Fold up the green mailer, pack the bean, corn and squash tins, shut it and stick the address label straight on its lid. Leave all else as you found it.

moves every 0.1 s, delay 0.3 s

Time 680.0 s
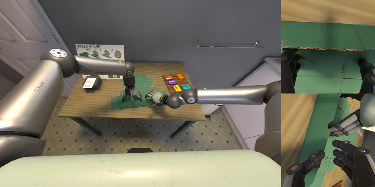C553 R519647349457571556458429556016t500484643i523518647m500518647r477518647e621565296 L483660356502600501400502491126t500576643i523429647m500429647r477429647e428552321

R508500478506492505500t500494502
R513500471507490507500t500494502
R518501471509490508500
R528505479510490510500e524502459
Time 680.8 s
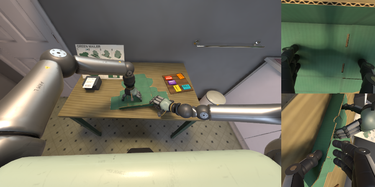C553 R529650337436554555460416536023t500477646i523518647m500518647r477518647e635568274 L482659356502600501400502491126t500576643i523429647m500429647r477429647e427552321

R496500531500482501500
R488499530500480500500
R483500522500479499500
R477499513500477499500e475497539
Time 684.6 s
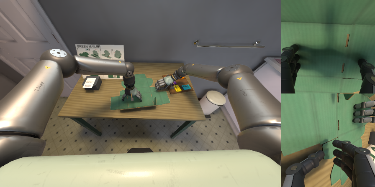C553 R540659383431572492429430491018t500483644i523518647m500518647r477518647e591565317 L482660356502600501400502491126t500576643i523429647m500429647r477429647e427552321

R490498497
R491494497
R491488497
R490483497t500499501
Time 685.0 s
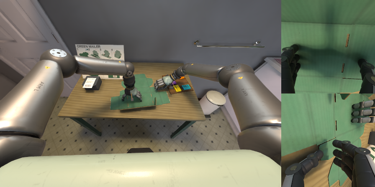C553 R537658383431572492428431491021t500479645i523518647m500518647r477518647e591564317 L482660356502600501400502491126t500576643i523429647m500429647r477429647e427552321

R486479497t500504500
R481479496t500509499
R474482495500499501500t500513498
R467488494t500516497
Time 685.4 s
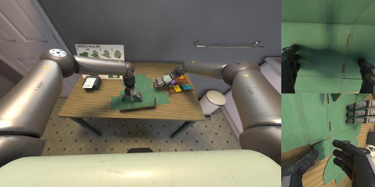C553 R535653382431572492428431492033t500468648i523518647m500518647r477518647e593560316 L482659356502600501400502491126t500576643i523429647m500429647r477429647e427552321

R462495493t500518496
R460505493t500515496
R470513495t500505499
R477514496t500499501
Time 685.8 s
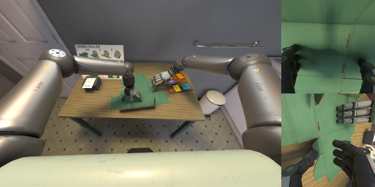C553 R529644382433574493427432492029t500472647i523518647m500518647r477518647e593553317 L481660356502600501400502490126t500577643i523430647m500430647r477429647e426552321

R480517496t500496502
R482518497t500492503
R487515498t500491503
R493509499t500492503
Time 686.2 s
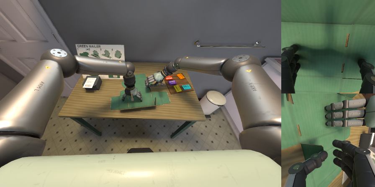C553 R516647380431572491428431491010t500490641i523518647m500518647r477518647e589557318 L483660356502600501400502491126t500576643i523429647m500429647r477428647e428552321

R500502499t500493502
R507495501t500494502
R517488502500500498500t500495501e507487499
R522487503499499494500e501480501
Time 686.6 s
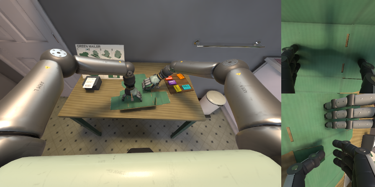C553 R511653379431572491429430491018t500483644i523518647m500518647r477518647e586561319 L483660356502600501400502491126t500576643i523429647m500429647r477428647e428552321

R520494504497498487500
R516502505497497480500t500501500
R512507505496496476500t500503499e453489513
R511508506496496475500e443498511
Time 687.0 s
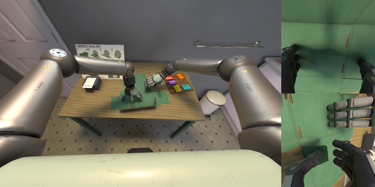C553 R517649380434574491426433491023t500478646i523518647m500518647r477518647e588556319 L482660356502600501400502491126t500576643i523429647m500429647r477429647e427552321

R508508504496496476500e437507508
R504506503497497479500e439511502
R500505500498498488500e460511500
R499501500500499496500e484506500
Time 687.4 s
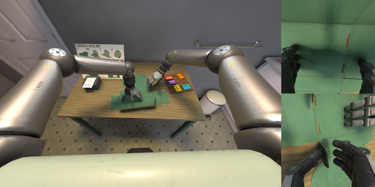C553 R524651382461591484409459490022t500479645i523518647m500518647r477518647e571550323 L483659356502600501400502491126t500576643i523429647m500429647r477429647e427551321

Re495504500
R501501499
R501498500t500497500i500502500m500502500r500503500 L500511495t500487504i500504501m500504501r500504501
R502489500t500494500i500506500m500506500r500506500 L500499495499499502500t500477506i500510503m500510503r500510503
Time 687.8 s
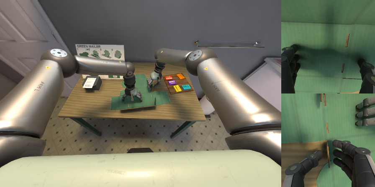C553 R526653383480596480403477488021t500480645i523518647m500518647r477518647e556553324 L483660356502600501400502491126t500576643i523429647m500429647r477428647e428552321

R503481499t500491500i500509500m500509500r500509500 L500484495t500465506i500516504m500516504r500516504
R503475499t500489500i500511500m500511500r500511500e501489500 L499467496500498501500t500465505i500517504m500517504r500517504e496479499
R503476496t500488500i500512500m500512500r500512500e500491500 L497459495501497499500t500474501i500512502m500512502r500512502e489474496
R501484495502500498500t500487500i500512500m500512500r500513500e502492501 L496466493502495496500t500520496i500490497m500490497r500490497
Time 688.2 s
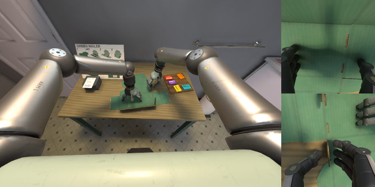C553 R526651382480596480403477488024t500478645i523520647m500520647r477520647e556551324 L482659355501600500400501490124t500572645i523431647m500430647r477430647e427551320

R498493493504500496500t500487500i500513500m500513500r500513500e505496499 L492476490504492491500t500523495i500490496m500490496r500490496
R495498490504501495500t500487500i500513500m500513500r500512500e509498500 L484485481508488484500t500520495i500494496m500494496r500494496e435497479
R494499487505501495500t500487500i500513500m500513500r500512500 L479489471511485480500t500503496i500504498m500504498r500504498
R495498489504500496500t500487500i500512500m500512500r500512500 L485493475508489485500t500494498i500508499m500509499r500509499
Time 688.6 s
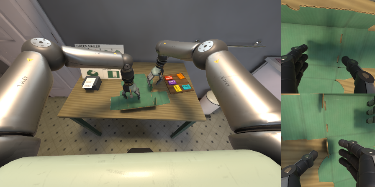C553 R527642382481596481403478488049t500466645i523533647m500533647r477533647e559545323 L481645353503600502401503486080t500542650i523445650m500445650r477444650e421542318

Rt500487500i500512500m500512500r500512500 L495497489t500490499i500510500m500510500r500510500
Rt500487500i500512500m500512500r500512500 Lt500489500i500511500m500511500r500511500
Rt500485500i500512500m500512500r500512500 Lt500493500i500512500m500511500r500512500
Rt500487500i500512500m500512500r500512500 Lt500495500i500512500m500512500r500512500
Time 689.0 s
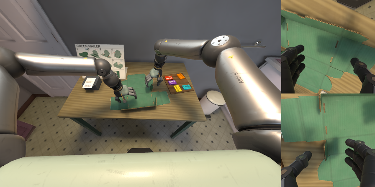C553 R525641378487598488402486488078t500452645i523548647m500548647r477547647e566542323 L476640344525596516409529470099t500559645i523442647m500442647r477441647e395543307

Rt500487500i500512500m500512500r500512500 Lt500496500i500512500m500512500r500512500
Rr500509500 Lt500494500i500512500m500512500r500512500
Rt500493499 Lt500492500i500512500m500512500r500512500
Lt500491500i500512500m500512500r500512500
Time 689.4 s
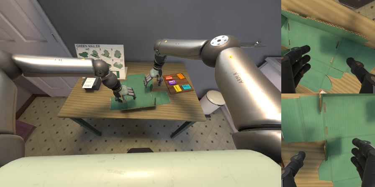C553 R525642378487598488402486488107t500437646i523562647m500562647r477562647e565542322 L475640344525595516409529470078t500550645i523455647m500454647r477454647e393543306

Rt500498500 Lt500491500i500512500m500512500r500512500
Rt500499500 Lt500490500i500512500m500512500r500512500
R499499495501500499500 L496498491503497496500t500489500i500507500m500511500r500511500
R495497488503500497500 L487496474508490487500t500488500i500506500m500505500r500505500
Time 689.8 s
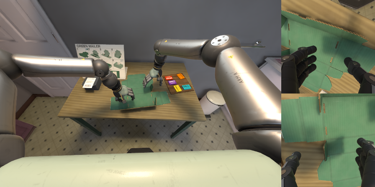C553 R525642378488598488402486488124t500429645i523570647m500570647r477571647e565542323 L475640344525595516409529470058t500544645i523468647m500468647r477468647e393543307

R491496481505500495500 L481496462511485479500t500488500i500504500m500504500r500504500
R490496478507500494500 L482499462512484477500t500487500
R491498479506500494500 L487503468512484479500t500492498i500505499m500506499r500506499
R494499483505501495500 L492507475511485480500t500483494i500510497m500510497r500510497
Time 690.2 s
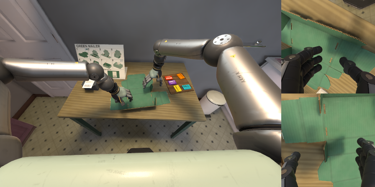C553 R523641375490599490401489487125t500428645i523570647m500570647r477571647e568540321 L472639337535590526417543465033t500531645i523479647m500480647r477480647e376549292

R496501486504500496500 L494510479510486481500t500498500i500500499m500499500r500499500
R498501487502500498500 L495510484511486481500t500499500i500499500m500499500r500499500
R497501487 L496508488510488484500t500503502i500495501m500495501r500495501
R497503487 L497505493507493491500e500513493
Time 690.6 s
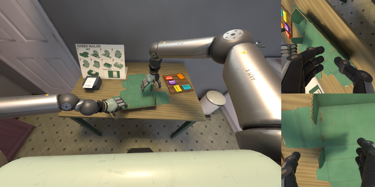C553 R520641368499600499401499487125t500428645i523570647m500570647r477571647e571538322 L468640325552569550445572458013t500518643i523486645m500487645r477487645e360563266

R497504486 L500501498503498496500t500501501i500498501
R498506487
R499506489 L502500499500500500500
R499507490
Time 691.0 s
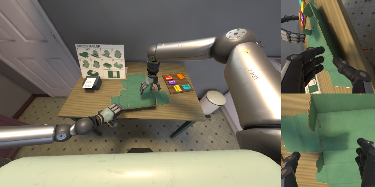C553 R519642364500600500401500487125t500428645i523570647m500570647r477571647e572538322 L466643322555554564464584460018t500519644i523483646m500483646r477483646e359569260

R499508492
R500513495
R500517498
R501524499e494512502
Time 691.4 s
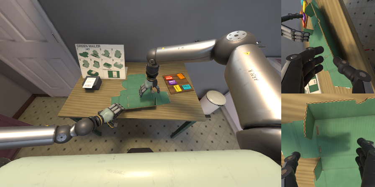C553 R517644359500600500401500487125t500428645i523570647m500570647r477571647e573540322 L466643322555553564465585460020t500520645i523482647m500482646r477482646e359569260

R501526499
R501523499
R500517499
R501514499
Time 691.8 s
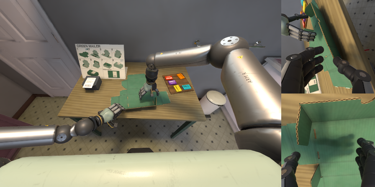C553 R517653358500600500401500487125t500428645i523570647m500570647r477571647e571545323 L466642322556553564465585460020t500520645i523482647m500482646r477482646e359569260

R501512499
R502512499
R502513499t500501500i500500499
R502514499m500500499r500500499
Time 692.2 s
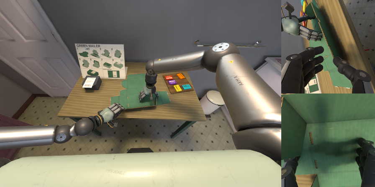C553 R517660358500600500401500487126t500427645i523570647m500570647r477571647e570548323 L466642322556553564465585460020t500520645i523482647m500482646r477482646e359569260

hold
Rt500503501i500501500
Rm500501500
Rt500504502
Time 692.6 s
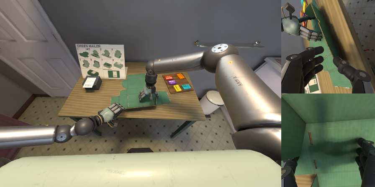C553 R517660359500600501401500487126t500426644i523570646m500570647r477570647e570549324 L466642323556553564465585460020t500520645i523482647m500482646r477482646e359569262

Rt500504502
Rt500505502 L502499501
Rt500505502 L503500502
Rr500500501
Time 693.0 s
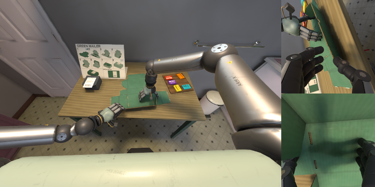C553 R517660359500600500401500487126t500426644i523570646m500570646r477571646e569549324 L466642323556553564465585460020t500520645i523482647m500482646r477482646e359569262

Rm500501501
Rt500506503
Rr500499501
L501502501501500500500
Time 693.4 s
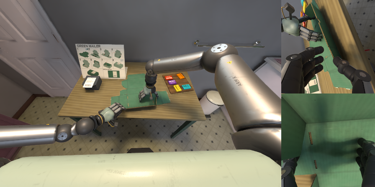C553 R517660359500600500401500487126t500426644i523571646m500571646r477571646e569549325 L466642323556553564465585460020t500520645i523482647m500482646r477482646e360569262

L501511502502500498500
Rt500506502 L500517504503500497500
L500515508503502497500
L500510514503506498500
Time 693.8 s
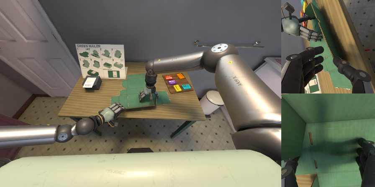C553 R517660359500600501401500487126t500427645i523571646m500571647r477571647e569549325 L466643323556552565466586461020t500520645i523482647m500482646r477482646e360570263

L500505526502510499500
Rt500507502i500500501 L500501534500512499500e504487517
Rr500498500 L501499535500515500500
L505499530500517500500
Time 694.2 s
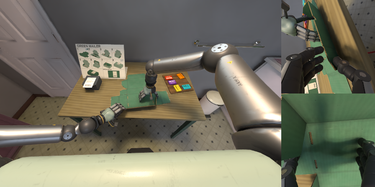C553 R517660359500600501401500487126t500427645i523571646m500571647r477571647e569549325 L466649328562547563467588467020t500520645i523482647m500482646r477482646e361573265

Rm500499499 L515499524499521500500
L523499518499523500500
L527499510500521500500
L529499503500519500500
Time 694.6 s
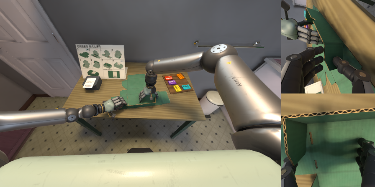C553 R517661359500600500401500487126t500427645i523571647m500571647r477571646e569550325 L469649342577546543460589477019t500520645i523482647m500482646r477482646e365569276

Rr500498501 L528499498500516500500
Rt500508503i500499500m500500501 L525500494500513500500t500500501
L517501493500509501500e511496515
Rm500499501 L510500494500506501500
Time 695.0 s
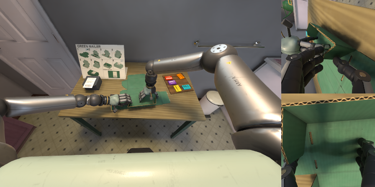C553 R517661359500600500401500487126t500427645i523571647m500571646r477571646e569550324 L481649343587546520455589490020t500520645i523482647m500482646r477482646e373569288

Ri500499500 L503500497
L494500500
Ri500499500 L479499504499500502500
Rt500509503 L465497509499500504500
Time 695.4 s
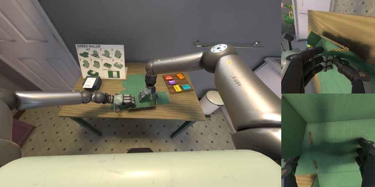C553 R517661359500600501401500487126t500427645i523571647m500571646r477571646e569549324 L485649340588547511453588495020t500520646i523482647m500482646r477482646e376568292

L457496513499500506500t500500499
Rm500498501 L453496516499500510500
L451497516498500513500e494475497
Ri500498501 L452499515498500515500i500502499e496478499
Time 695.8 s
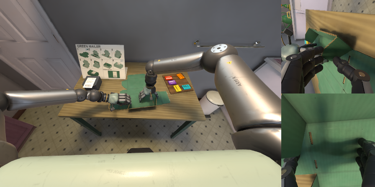C553 R517661359500600501401500487126t500427645i523571646m500571646r477571646e569549324 L472647344585551511449586494020t500520646i523480647m500481646r477482646e372563288

Rt500510503r500498502 L452505512498500516500e497485497
L455510507497501516500e499492500
L462511505497501516500e502492504
Rr500497501 L473509504498500514500e504493504
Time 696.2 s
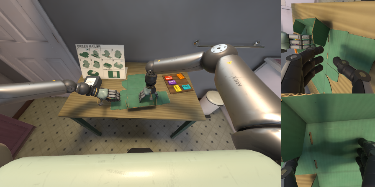C553 R517661359500600501401500487126t500427645i523571646m500571646r477571646e569549324 L453647349574566510434575492020t500519645i523482647m500482646r477482646e369556286

L487505502499500508500
Rt500510503
Rm500497501 L501501500500500501500
Ri500498501
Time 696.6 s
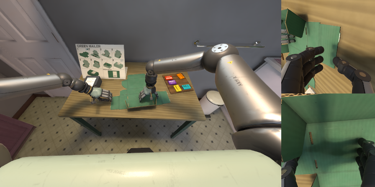C553 R517661359500600501401500487126t500427645i523571646m500571647r477571647e570549324 L438652351559580508421560490020t500519645i523482646m500482646r477482646e369553286

hold
Rt500511503
Rr500496501
Ri500497501 L502503501
L504507501
L505510501
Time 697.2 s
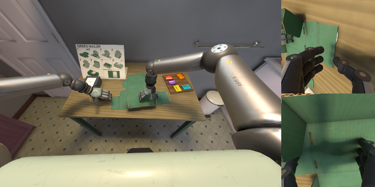C553 R517661359500600501401500487126t500427645i523571647m500571647r477571647e570549324 L437652351558581508420559490020t500519645i523482646m500482646r477482646e370552286

L507511502
Rt500512504 L507510502
Rm500497501 L507508501
L507505501
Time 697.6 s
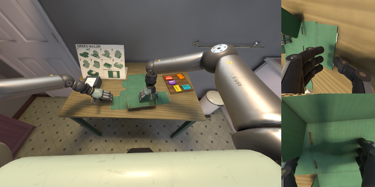C553 R517661359500600501401500487126t500427644i523571647m500571647r477571646e570549324 L439655351559581507420559490020t500519645i523482646m500482646r477482646e371554287

L509503501t500502501
Rt500513504 L508497501501499497500t500504502
L508491501503499493500
L507485500504498488500
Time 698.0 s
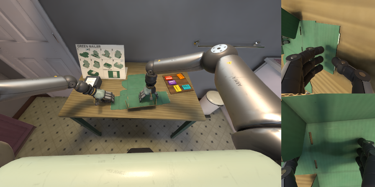C553 R517661359500600501401500487126t500427645i523570647m500571647r477571647e570550324 L441658352558581508420559490017t500517643i523482646m500482646r477482646e372555289

L508480500506497484500
Rt500514504 L513479501507496482500t500494499
L520478502507496480500t500490498
L529482503506497482500t500485497
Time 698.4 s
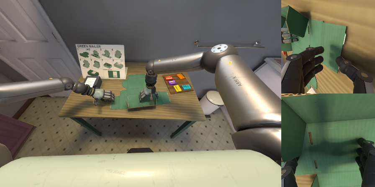C553 R517661359500600501401500487126t500427645i523570647m500570647r477571647e570549324 L443652352569571514429570490029t500529647i523482646m500482646r477482646e368557282

L538490504505498485500t500481497
Rt500515504i500499500 L544499504503499490500t500483497e508513511
Ri500501500 L537510503t500494500
Rm500499500r500499500 L524512502499501500500t500502503
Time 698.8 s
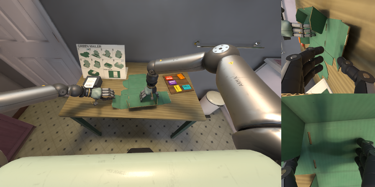C553 R519661360499600501401500488124t500427644i523569647m500569647r477568647e572550325 L448644353580555523445583493023t500522644i523482646m500482646r477482646e365560277

Rm500499501r500498501 L514514501498501503500t500506504
L504511500498502507500t500510505
Rr500498501 L496506500497503510500t500511504
L485503501495504511500t500511503
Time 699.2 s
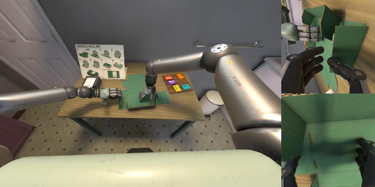C553 R517661359500600501401500487124t500428645i523570647m500570646r477570646e569549324 L460646354582552523448585494008t500507641i523482646m500482646r477482646e368564282

L475504502494505511500t500510502
Rm500499500 L474505508494505509500t500506500
L477509516495504507500t500501499m500501500
L482511530497502505500r500506500e520496524
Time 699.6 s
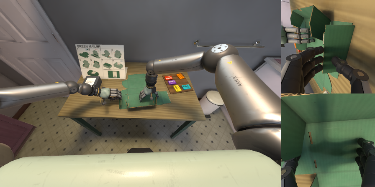C553 R517661359500600501401500488124t500428645i523570647m500570647r477570647e569549324 L455649354574566515435575492020t500519646i523481647m500481646r477480647e370559286

Rt500513504 L487511542498500504500t500498499i500506499m500505499r500509499
Rr500498501 L499514541i500508499m500507499r500512499
Rt500511504 L514519533i500509499m500508499r500514498
Ri500497501 L517524522i500509499m500509499r500516498
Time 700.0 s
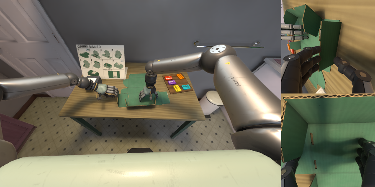C553 R517661361501600502401501489124t500429645i523572646m500571646r477571646e568550326 L448650365571570508431572493026t500521645i523477647m500477647r477473648e377558296

Rt500509503i500496501m500497501 L510528513i500511498m500511498r500519496
Rt500508502r500497501 L500526509i500514497m500514497r500522495
Rt500506501i500495501 L493521508i500518496m500518495r500526493
Rt500505502m500496502 L491519508i500521495m500521494r500529491
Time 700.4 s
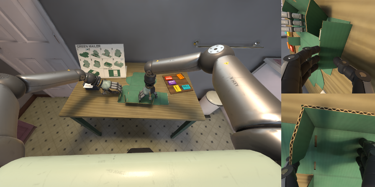C553 R516661361502600502401502489122t500432647i523573646m500572646r477572646e566550326 L455653372572569507431572495030t500520645i523473649m500472649r477469650e385562303

Rt500504501i500494502r500495501 Li500523494m500524493r500532490
Rt500503501m500495502 Lt500501502i500525494m500526492r500534489
Li500527493m500528491r500536487
Rt500502501i500494503 Li500528492m500529489r500538485
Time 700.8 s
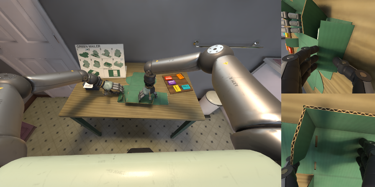C553 R516661361502600502401502489122t500432646i523572646m500572646r477572646e567550326 L456654372571570506430572495031t500519644i523471649m500470650r477468650e386563304

R505513498t500501500i500494502 L491518507t500501502i500529491m500531488r500540483
R505511498i500494502 L492517506499495503500i500530490m500532487r500541482
R505509498t500500501i500494502m500495501r500497501 L493516503499496503500i500530490m500532487r500542481
R505507498t500499500 L493516500t500498501i500530489m500532486r500542480
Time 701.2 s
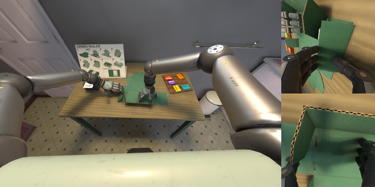C553 R516661361501600502401502488122t500431646i523571646m500571647r477570646e567550326 L456654372571570506430571495030t500520645i523474648m500472649r477470650e386562305

R504506498r500498501 L493517495499497502500t500496500m500531485r500542479
Rt500498499 L493519489499497502500t500493500i500527490m500531485r500541479
Rr500499501 L493520481t500491499r500540479
Rt500497499m500498501 L494521472t500489498m500529485
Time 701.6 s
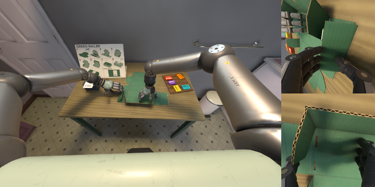C553 R516661360501600501401501487120t500431646i523570647m500569647r477569647e567550325 L456652371571570506430571496030t500526647i523481646m500478648r477476648e385561303

Rt500497499r500499501 L494523464t500487497i500522492r500538479
Rt500496499r500499501 L495519464t500490498i500523491m500514494r500511495
Rt500496499m500499501 L503503476t500499500i500494502m500488506r500483510e490499491
Rt500496499i500498500r500501500 L504502481t500501500i500481507m500484507r500477513
